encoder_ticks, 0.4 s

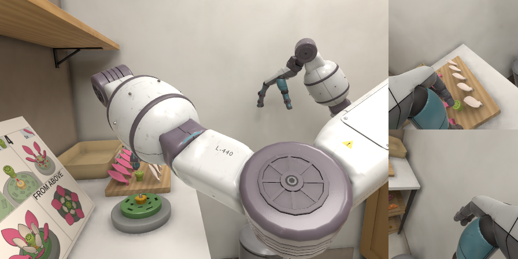R joints 67 19 -24 123 20 -116 34, 684 -112 1021, 0 -1 -100, 100 0 0, 119, tips 21 -14 152, 30 130 154, 6 130 155. L joints 55 53 -5 86 74 -80 -35, 741 540 913, 1 1 -100, -81 59 0, 26, tips 21 -26 153, 22 -89 155, 9 -56 90. Torso joints 437. Base. Camera 110 858 1151, 74 -64 -21, -66 -75 -2
2806,2265,1770,3448,2278,729,2434,119,21,-14,152,30,130,154,6,130,155,2674,2653,1987,3022,2894,1140,1652,26,21,-26,153,22,-89,155,9,-56,90,437,0,0,2048

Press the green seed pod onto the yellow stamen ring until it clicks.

2804,2265,1770,3449,2278,730,2434,119,21,-14,152,30,130,154,6,130,155,2761,2602,1930,2958,2849,1134,1655,25,21,-26,153,22,-89,155,9,-55,92,438,0,0,2048
